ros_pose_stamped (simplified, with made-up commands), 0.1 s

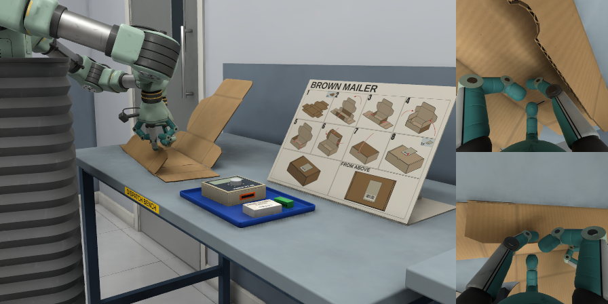R 428 29 861, 8 23 -97, 29 93 25, 13, tips 0 5 144, 17 10 109, -17 10 108. L 478 208 814, 3 0 -100, -100 5 -3, 11, tips 0 -4 143, 16 -9 108, -16 -10 108. Base. Camera 188 -1342 1125, 32 93 -20, 95 -32 0
right_pose: {position: {x: 0.4281, y: 0.0293, z: 0.8612}, orientation: {x: 0.148, y: 0.981, z: 0.122, w: 0.020}}
right_gripper: {position: 0.0133}
right_thumb: {thumb_x: 0.0000, thumb_y: 0.0051, thumb_z: 0.1441}
right_index: {index_x: 0.0167, index_y: 0.0096, index_z: 0.1086}
right_middle: {middle_x: -0.0170, middle_y: 0.0098, middle_z: 0.1081}
left_pose: {position: {x: 0.4777, y: 0.2075, z: 0.8137}, orientation: {x: -0.690, y: 0.723, z: -0.010, w: 0.008}}
left_gripper: {position: 0.0113}
left_thumb: {thumb_x: 0.0000, thumb_y: -0.0035, thumb_z: 0.1433}
left_index: {index_x: 0.0161, index_y: -0.0093, index_z: 0.1082}
left_middle: {middle_x: -0.0162, middle_y: -0.0095, middle_z: 0.1078}
base: {forward: 0.0000, left: 0.0000, turn_left: 0.000}

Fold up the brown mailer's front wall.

right_pose: {position: {x: 0.3893, y: 0.0165, z: 0.8700}, orientation: {x: 0.071, y: 0.990, z: 0.123, w: 0.010}}
right_gripper: {position: 0.0124}
right_thumb: {thumb_x: 0.0000, thumb_y: 0.0029, thumb_z: 0.1447}
right_index: {index_x: 0.0167, index_y: 0.0099, index_z: 0.1088}
right_middle: {middle_x: -0.0170, middle_y: 0.0091, middle_z: 0.1077}
left_pose: {position: {x: 0.4690, y: 0.2085, z: 0.7934}, orientation: {x: -0.688, y: 0.725, z: 0.003, w: -0.002}}
left_gripper: {position: 0.0336}
left_thumb: {thumb_x: 0.0000, thumb_y: 0.0374, thumb_z: 0.1572}
left_index: {index_x: 0.0161, index_y: -0.0092, index_z: 0.1081}
left_middle: {middle_x: -0.0163, middle_y: -0.0096, middle_z: 0.1078}
base: {forward: 0.0000, left: 0.0001, turn_left: 0.000}
